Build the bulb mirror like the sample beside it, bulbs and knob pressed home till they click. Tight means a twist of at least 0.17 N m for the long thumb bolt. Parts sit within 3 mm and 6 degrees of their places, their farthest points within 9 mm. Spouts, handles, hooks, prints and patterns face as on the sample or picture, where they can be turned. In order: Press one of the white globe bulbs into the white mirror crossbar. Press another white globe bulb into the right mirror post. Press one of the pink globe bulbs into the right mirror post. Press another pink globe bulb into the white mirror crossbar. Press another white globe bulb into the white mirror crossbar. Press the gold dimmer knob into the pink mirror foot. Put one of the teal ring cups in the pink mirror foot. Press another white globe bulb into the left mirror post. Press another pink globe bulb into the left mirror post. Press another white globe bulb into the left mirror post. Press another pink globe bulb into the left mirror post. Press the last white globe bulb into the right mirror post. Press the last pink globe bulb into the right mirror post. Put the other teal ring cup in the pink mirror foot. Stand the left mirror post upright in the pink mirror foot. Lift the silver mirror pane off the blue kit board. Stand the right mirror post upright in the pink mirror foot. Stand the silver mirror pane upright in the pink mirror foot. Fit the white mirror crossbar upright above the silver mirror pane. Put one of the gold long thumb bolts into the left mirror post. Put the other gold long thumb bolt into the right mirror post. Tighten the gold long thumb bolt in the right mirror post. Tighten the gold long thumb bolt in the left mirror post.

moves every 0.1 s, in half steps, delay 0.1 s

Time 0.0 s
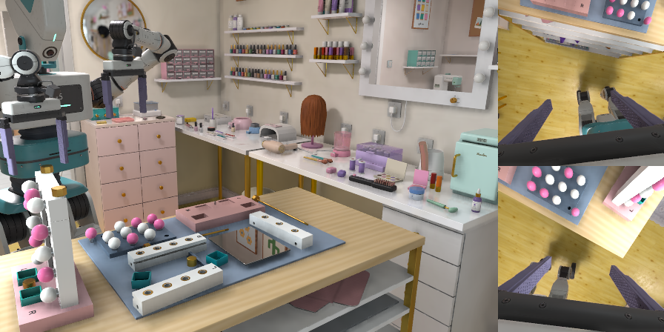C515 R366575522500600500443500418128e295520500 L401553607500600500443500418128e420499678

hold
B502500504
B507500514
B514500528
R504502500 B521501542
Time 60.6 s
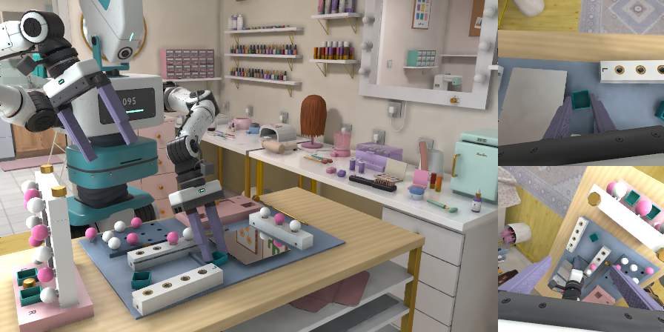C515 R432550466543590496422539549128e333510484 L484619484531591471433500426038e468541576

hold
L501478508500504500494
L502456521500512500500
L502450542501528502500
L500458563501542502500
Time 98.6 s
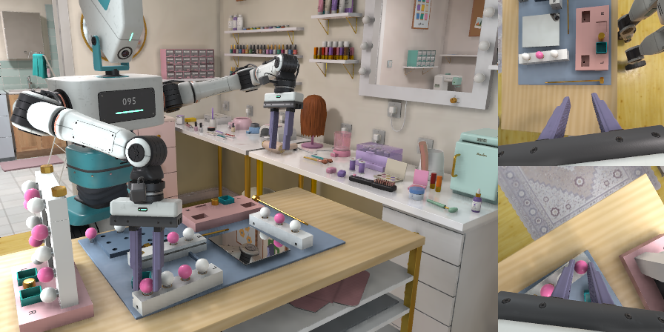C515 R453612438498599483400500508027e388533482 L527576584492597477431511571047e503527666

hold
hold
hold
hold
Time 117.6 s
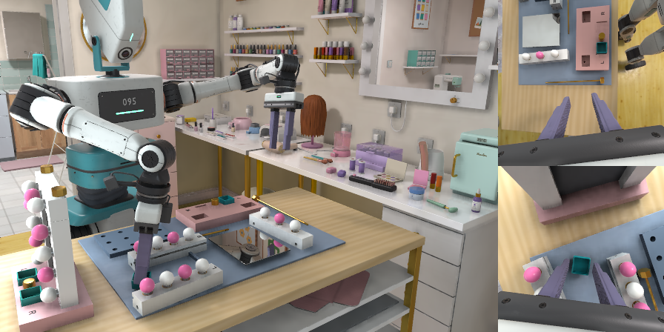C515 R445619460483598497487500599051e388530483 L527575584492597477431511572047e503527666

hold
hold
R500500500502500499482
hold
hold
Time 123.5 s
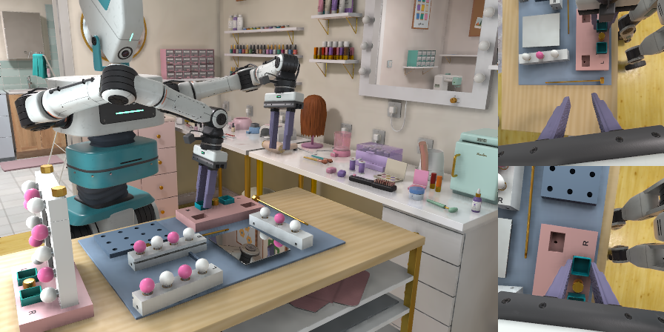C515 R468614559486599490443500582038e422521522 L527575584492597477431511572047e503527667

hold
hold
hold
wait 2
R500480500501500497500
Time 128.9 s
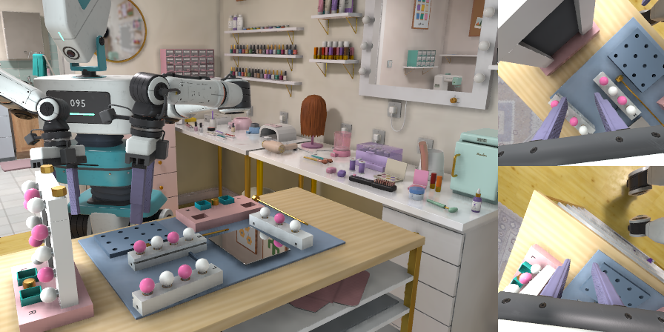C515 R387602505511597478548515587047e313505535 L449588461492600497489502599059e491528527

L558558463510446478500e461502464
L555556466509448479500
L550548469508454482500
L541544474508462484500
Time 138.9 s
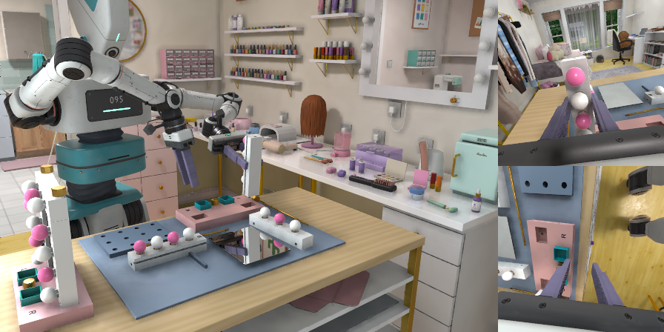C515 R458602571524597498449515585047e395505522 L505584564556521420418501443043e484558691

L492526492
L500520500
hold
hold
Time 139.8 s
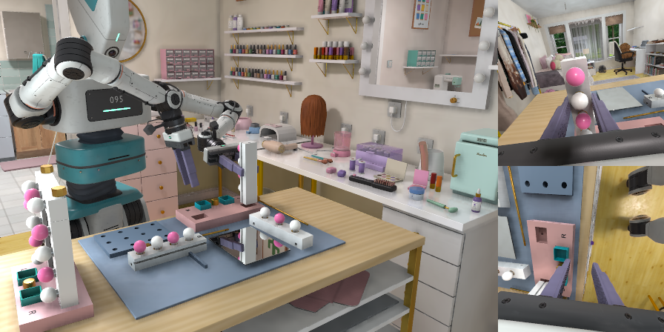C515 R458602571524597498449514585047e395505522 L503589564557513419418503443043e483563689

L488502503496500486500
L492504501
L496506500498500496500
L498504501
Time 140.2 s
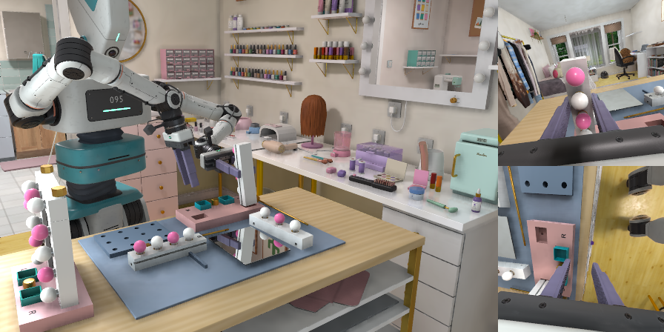C515 R458602571524597498449514585047e395505522 L501590564558507419419507442043e482566689

L496502502
L496500500502500504500
L499500498502500506500
L506502498502500510500
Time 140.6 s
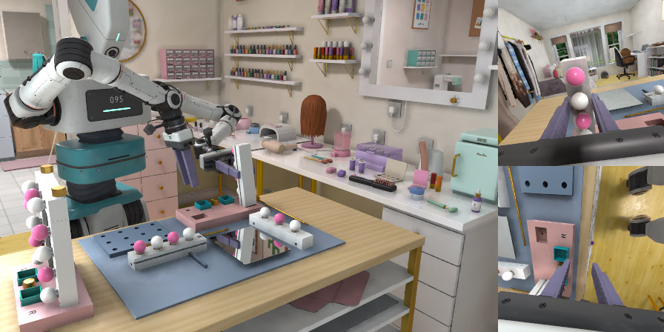C515 R458602571524597498449514585047e395505522 L501590564558508419419507442043e482566689

L507504497504500514500
L507504497504500514500
L506506498503500512500
L504506498
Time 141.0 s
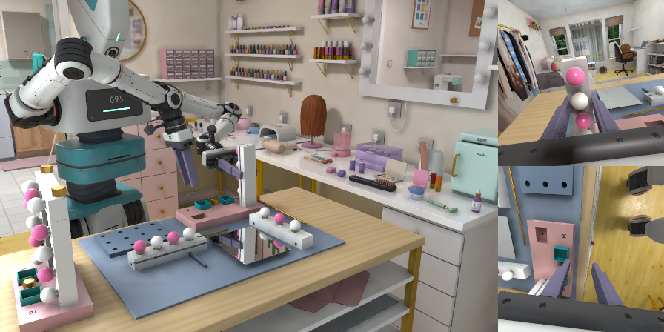C515 R458602571524597498449514585047e395505522 L503591563557515419418502442043e483564689

L502508499
hold
hold
hold
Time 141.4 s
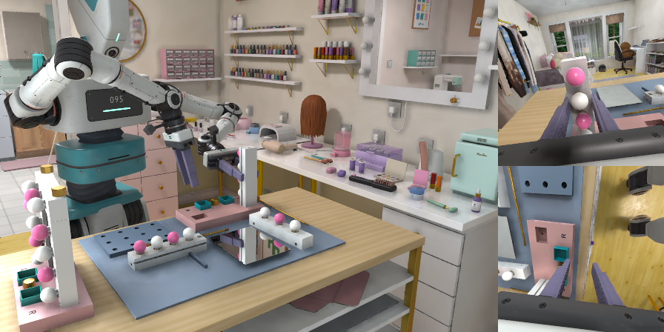C515 R458602571524597498449514585047e395505522 L504592563557517420418501442043e483564689

hold
hold
L500496500
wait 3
L500504500
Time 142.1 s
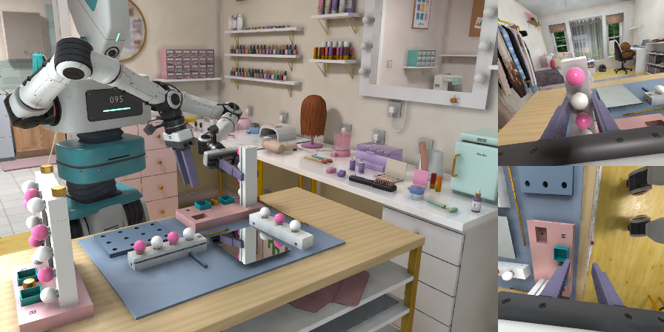C515 R458602571524597498449514585047e395505522 L504592563557517420418501442043e483564689

L500508500
L500510500
L500510500
hold
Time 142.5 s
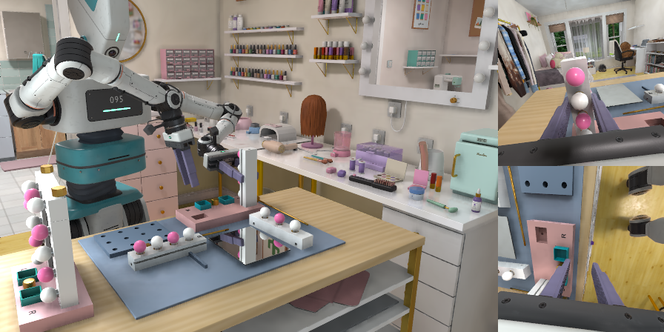C515 R458602571524597498449514585047e395505522 L504594563557517419418501442043e483565688

hold
hold
L500500500500500500512
hold
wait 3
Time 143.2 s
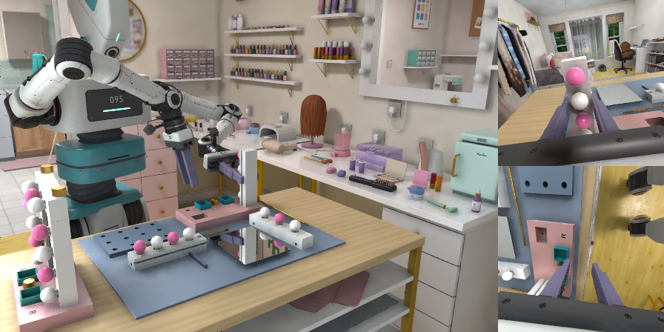C515 R458602571524597498449514585047e395505522 L504594563557517419418501442043e482565688

hold
hold
hold
hold
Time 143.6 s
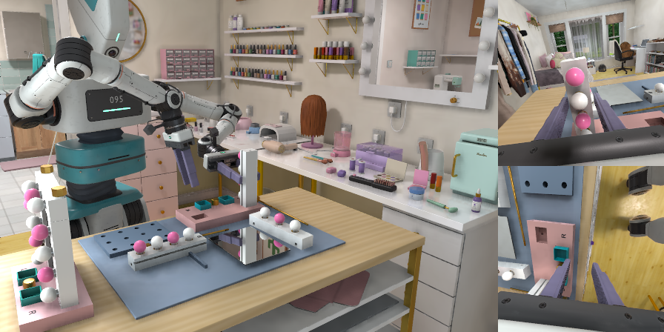C515 R458602571524597498449515585047e395505522 L504594563557517419418501442055e482565688

hold
L500502500
hold
hold
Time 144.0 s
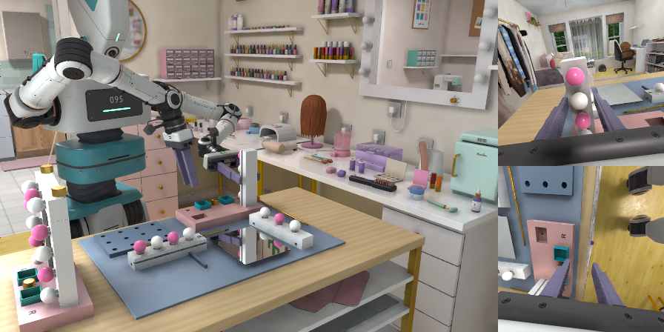C515 R458602571524597498449515585047e395505522 L504594563557517419418501442055e482565688

hold
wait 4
R516504476502506495460 L490490513495500498500
R536506450504512490460 L478480526491500493500
R553510428506518484460 L473476529486500488500
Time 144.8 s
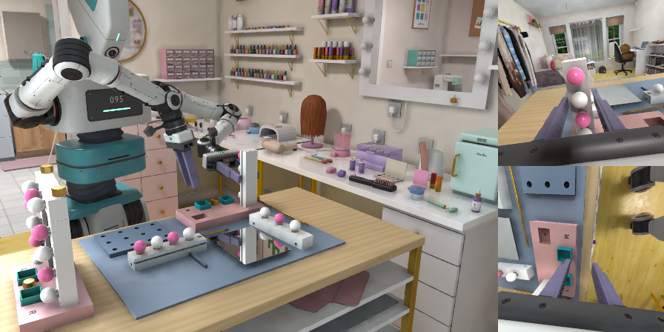C515 R461602567527596498452515586045e395505521 L502593565557514419418500442055e482565689

R563512413508522482466 L473476529481500486500e486504519
R569512404509524479500 L475476528478500483500e488508514
R570512402509524479500 L476476525475500482500
R570512402509524479500 L479476522475500482500
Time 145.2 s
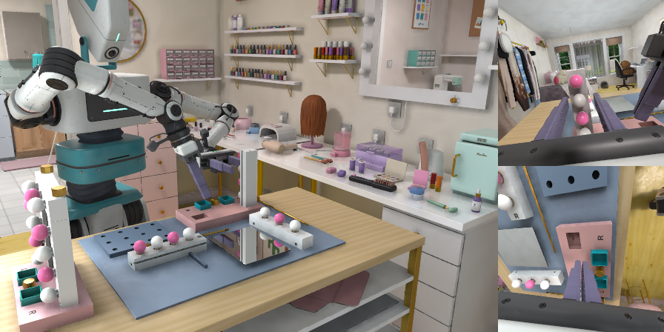C515 R476605545542591498472515595000e390513510 L496587572558493419418500442055e478567695

R570512402508524477500e492530475 L482478520475500482500
R570512402506526478500e497530482 L484482518474500480500
R570510402506526478500e502540484 L483484511479500481471
R571512399508524477500e504542488 L475492493499502483500
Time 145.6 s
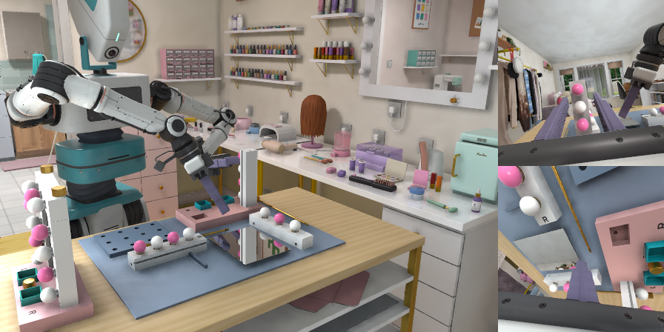C515 R491608522555583493493513599000e389521505 L492583576555470422418501442055e477572694

R571512399508524477500 L465502473521504483500
R570510402509524479500 L451508455538506476500
R567510405509524479500 L442516444549506473500
R560508415507522480500 L447520440553506471500
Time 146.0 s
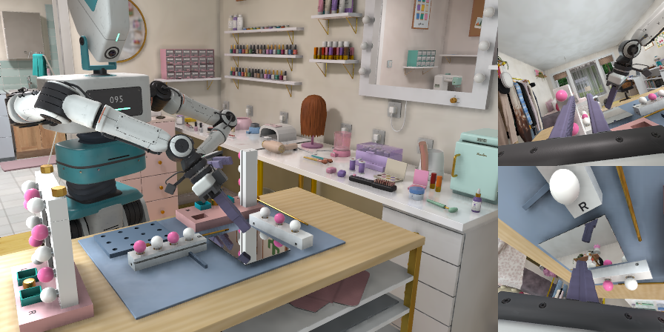C515 R504611502565575488510506599000e390530504 L483584569549479415419525447026e477572692

R553506428506518482500 L455520439554508469500e524498453
R543504443503514486500 L470526439554508469500
R534502458502512490500 L488534436554508469500
R519500479 L507540434556508468500
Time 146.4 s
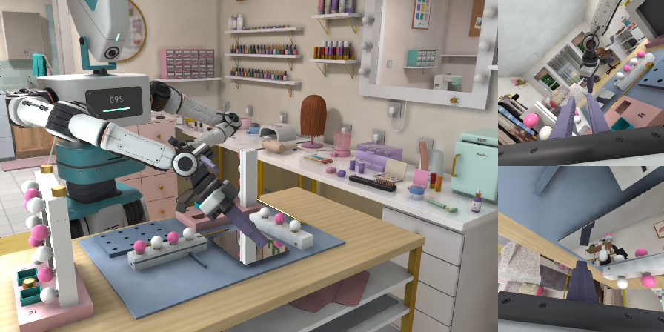C515 R514612487571568482523501597000e394541507 L475589555542504409427561469026e482573683

R507500495501502497500 L523544434556506468500e538466415
R502500499 L530546436554506469500e534458406
L534546436555506471500e529452403
L536546440555506471500
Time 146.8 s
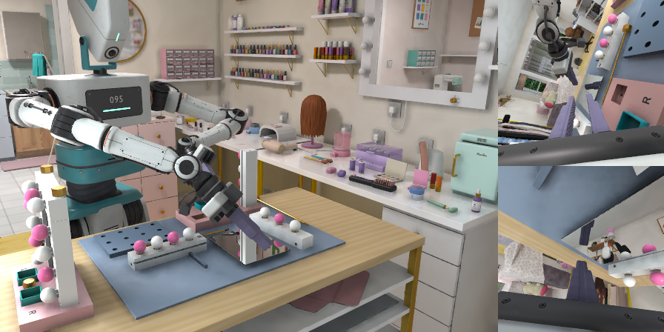C515 R515612485572567481526500597000e396544508 L480600538542533416448585507026e490564658

L535544442553506471500
L532542446548506476500
L529536451539504479500
L526530459523502488500
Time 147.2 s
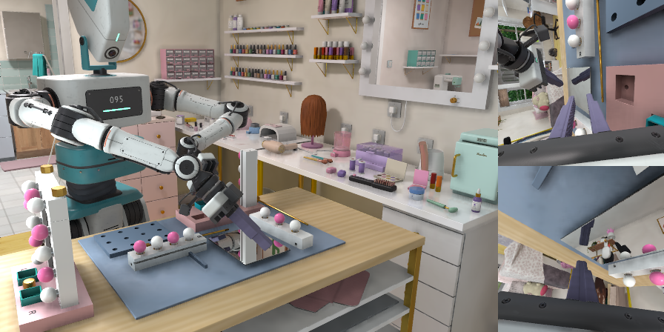C515 R515612485572567481526500597000e396544508 L487608527547550427465586537026e491557642

L524526468509500496500
L513516484
hold
L500500500
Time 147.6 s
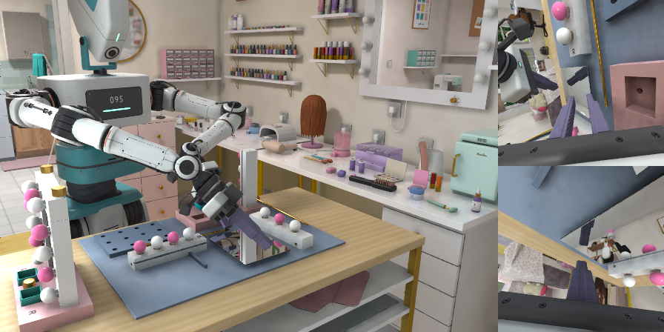C515 R515612485572567481525500597000e396544508 L490613521549553431469585543026e489556633

hold
R500502500 L500500500
R500510500
R500518500
R501520502
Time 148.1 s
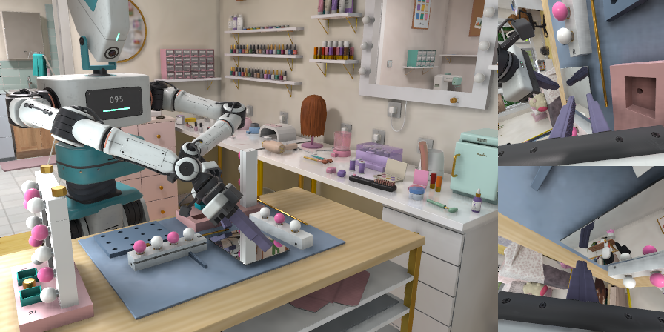C515 R515614485572567481526500597000e396545508 L490613521549553431469585543026e489556633

R501520502
R500520500
R500516500
R499512503
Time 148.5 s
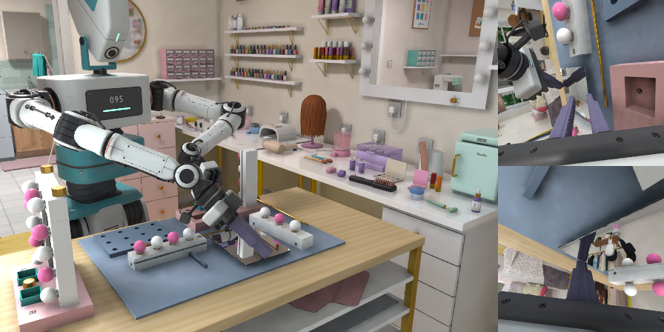C515 R515618485572567481526499597000e397548509 L490613521549553431469585543026e489556633

R500506500498500501500
hold
hold
hold
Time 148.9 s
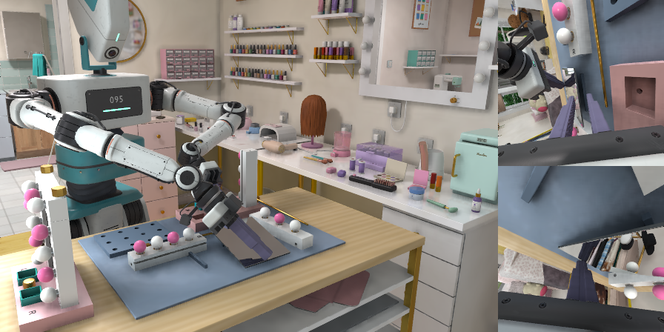C515 R515619485572567481526500597000e397548510 L490613521549553431469585543026e489556633

L508500488e499494492
L517500478499500498500e498490484
L519502477e496496484
R498502501 L516502480
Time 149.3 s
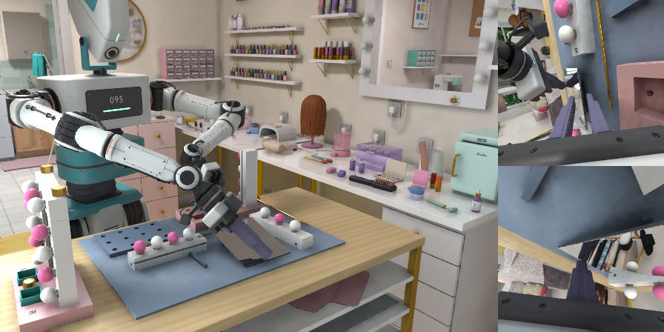C515 R515619485572567481526500597000e397548510 L493613518549553431469585543026e488555631

L508502488
hold
hold
hold
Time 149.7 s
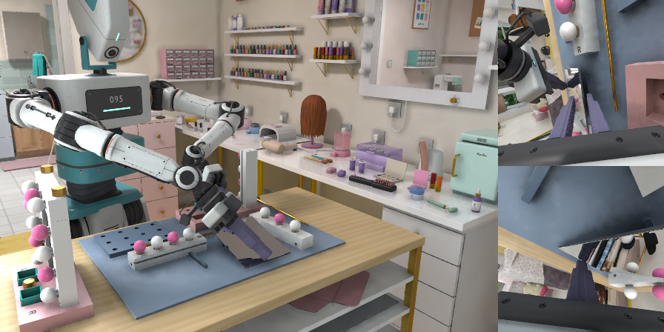C515 R515619485572567481526500597000e397548510 L494613516549553431469585543026e488556629

R509478490
R511454480
R494432474503502501500
R471418471506504504500 L500496500
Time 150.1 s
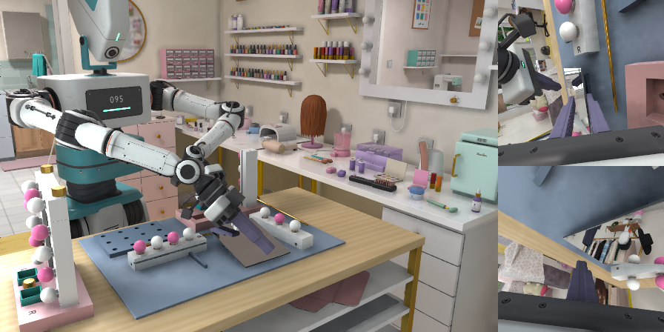C515 R516612483571567481526500597000e397547510 L494613516549553431469585543026e488556629

R442418476509506507500 L503482497
R420428484512508508500 L506466493
R410434486512510508500 L507460491
R410434487512510508500e424434462 L506462489
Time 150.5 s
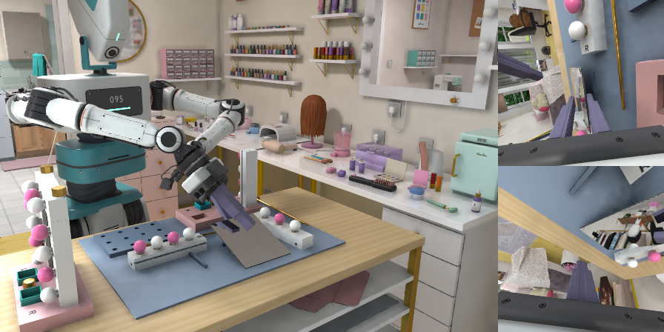C515 R502595478567572482531494595000e386533500 L495608515549553431469585543026e488553629

R410434487513508510500e426440472 L508466488
R410436487513508510500e425452477 L507474491500500500474
R410436487513510510500 L504484494
R411434489513510510500
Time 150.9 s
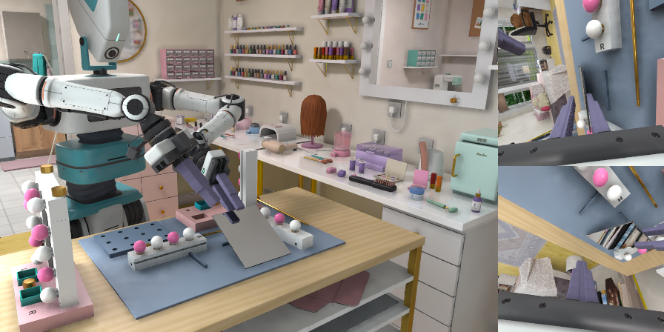C515 R482580475562577484538488592000e368519493 L496602513549553431469585543024e488549628

R411432489513508510500
R410434487513508510500
R410434487513510510500
R410434487513510510500 L500500500
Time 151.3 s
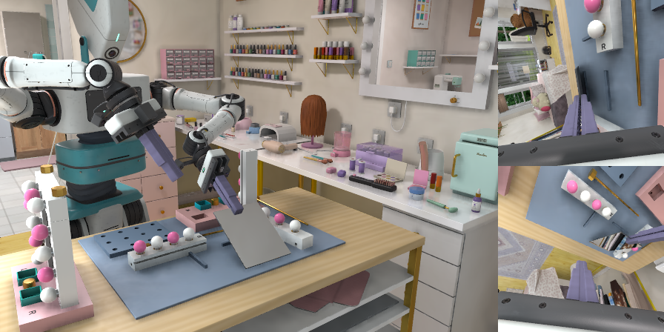C515 R460563473555582488547481586000e348512491 L496602513549553431469585543003e488549628

R410434487513508510500
R411434485513508510500
R414434486511510511500
R417436489511510511500
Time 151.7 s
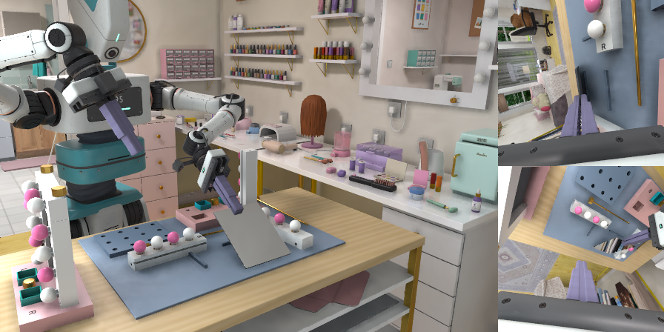C515 R442550471550586492553477582000e338510491 L496602513549553431469585543003e488549628

R424444490510508509500e467484509
R435452490509506507500e475486508
R449462491507506506500e485488506
R463472494507504506500
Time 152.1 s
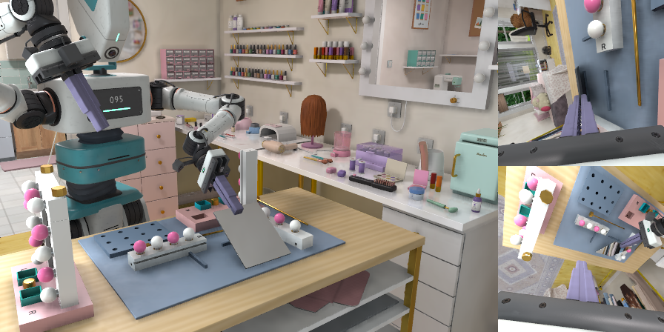C515 R426538469545589495558474577000e330507493 L496601513549553431469585543003e488549628

R481486497
R495494498
R500500500
hold
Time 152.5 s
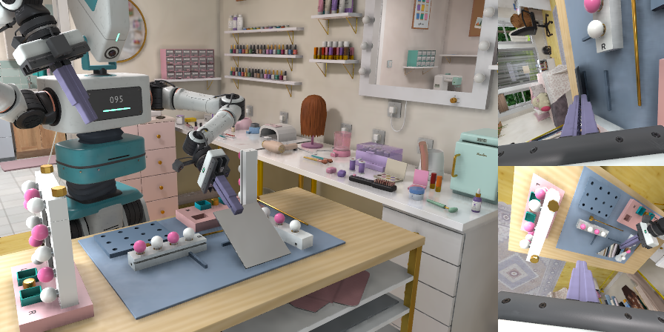C515 R423535469544590497560474576000e329506494 L496602513549553431469585543003e488549628

hold
hold
L501472502
L505440507499498503500
L516416522496490506500
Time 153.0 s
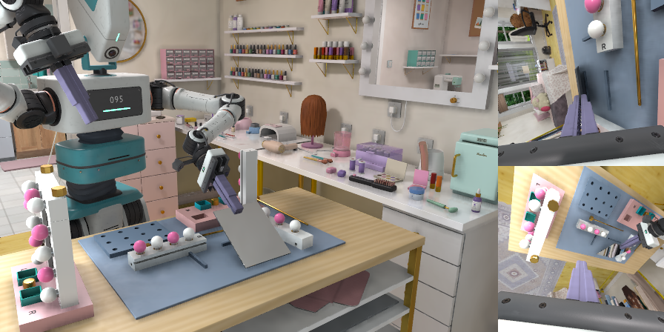C515 R423535469543590497560474576000e329506494 L496597513549553431469585543003e489545629

L527404539494482507500e509448531
Re498498501 L533398547492478508500e508446534
L537400554491476510500e506454536
L545410566491474510500e507460547
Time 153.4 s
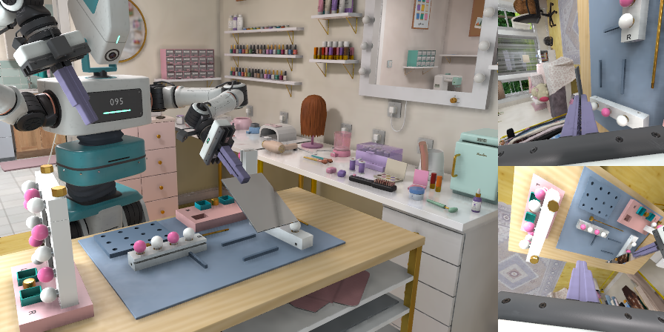C515 R423535469544590497560474576000e329505494 L503576522555553436458584534003e491534637

L552430578491472510500e507472558
L561452589489472511500e506488567
L566474596489474511500e505498580
L567494600491476510500e501504582
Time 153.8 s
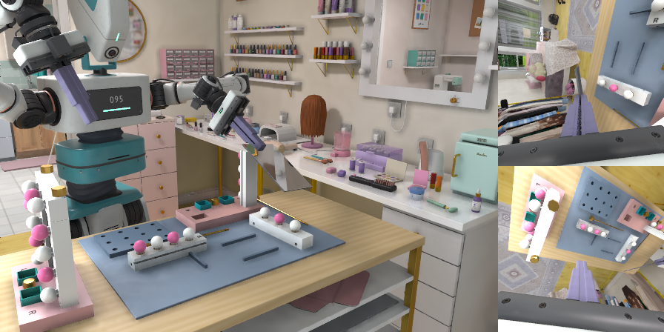C515 R423535469543590497560474576000e329506494 L515563540562555444445581518003e493531652

L566508601493474509500
L562526598493474509500
L559540590491476510500
L551546576493478509500
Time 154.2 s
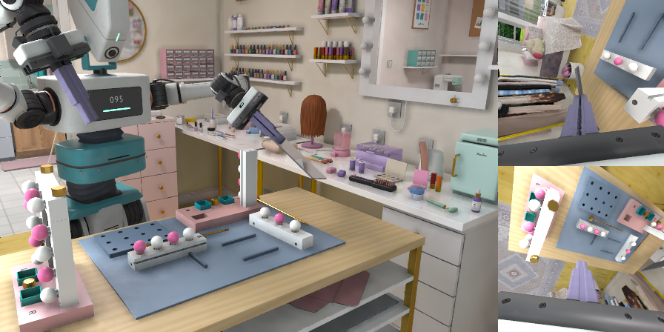C515 R423535469544590497560474576000e329506494 L528565559567557452437578504003e493534665

L541548563495482509500
L530542546496486506500
L521532535497488503500
L510516520
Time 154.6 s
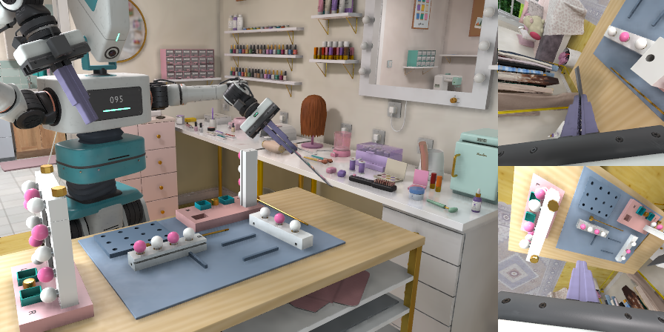C515 R423535469543590497560474576000e329506494 L538575573569560459432573492003e491539676

L502504506
hold
hold
B499500500
B490500500
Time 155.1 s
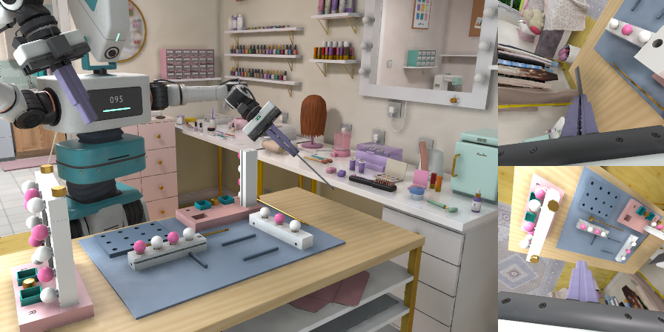C515 R423535469543590497560474576000e329506494 L540577576570560461432572489003e490540677

B476500500
B463500500
B460500500
B468500500
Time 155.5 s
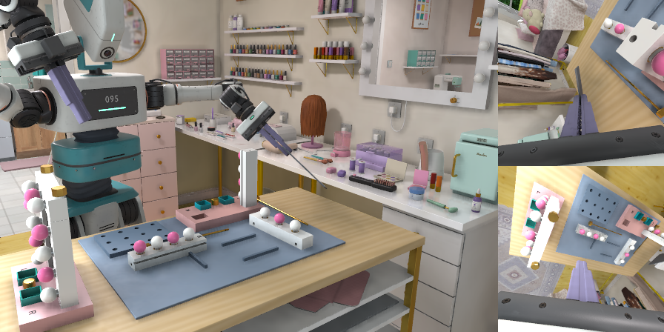C515 R416535475543590497560474576000e322506500 L533578581570560461432572489003e483540683

B484500500
hold
L505504496
hold
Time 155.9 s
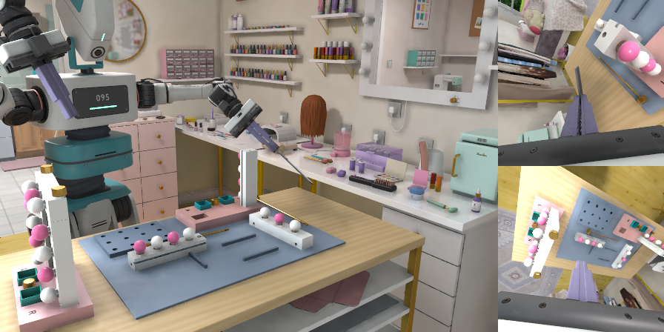C515 R408535481544590497560474576000e315506506 L525577587570560461432573489003e476540689

hold
hold
hold
R515524505496488502540
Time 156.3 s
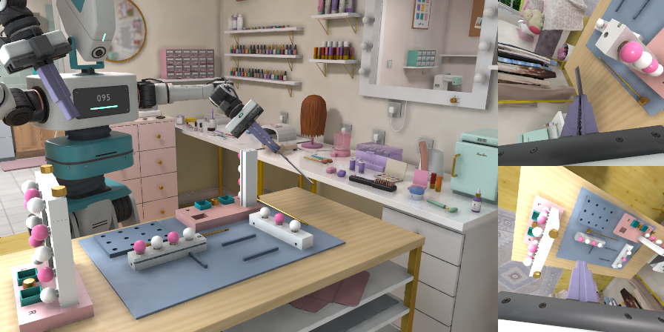C515 R409535480543590497560474576000e315506505 L526577587570560461432572489003e477540688

R530548509495474504540
R544570512492464506540
R554586515490456506540
R559594517490450508531
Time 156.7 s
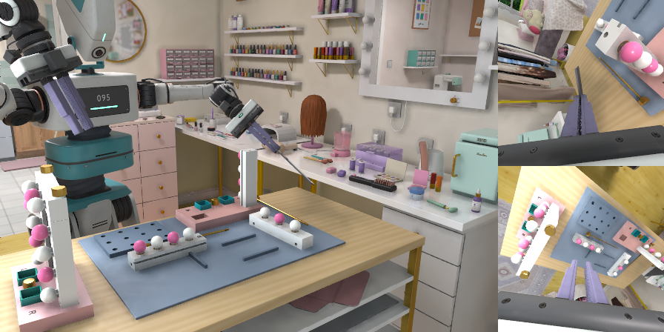C515 R416547482540592501543480588038e323509503 L526577587570560461432572489003e477540688

R559594517490450506500
R559596517488450507500e568522498
R558596515488450507500
R558596515488450507500
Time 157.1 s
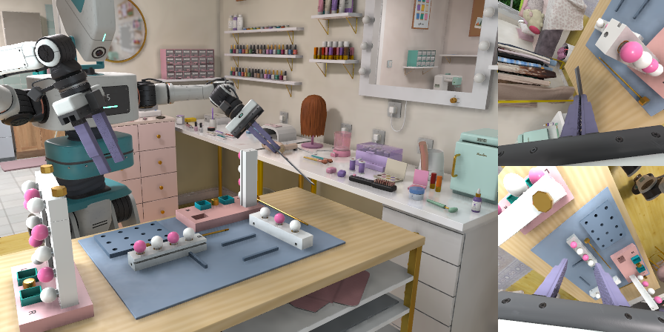C515 R430569486532594508506489599058e339515502 L526577587570560461432573489003e477540688

R558596515488448507500
R558594515490450506500
R556590514490452506500
R550580510489456505500
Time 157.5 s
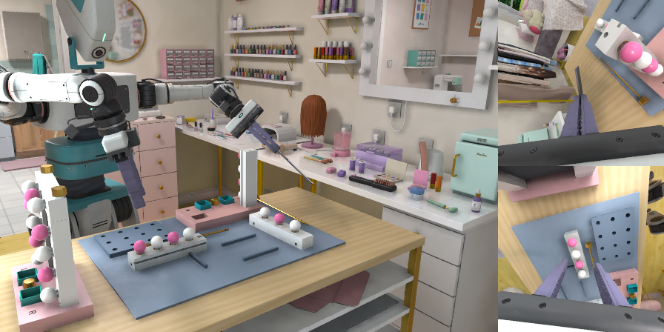C515 R443590489521597512468496595058e359526505 L526577587570560461432573489003e477540688

R542568508491464504500
R534554508493472503500
R524542505494478502500
R513522501496488502500
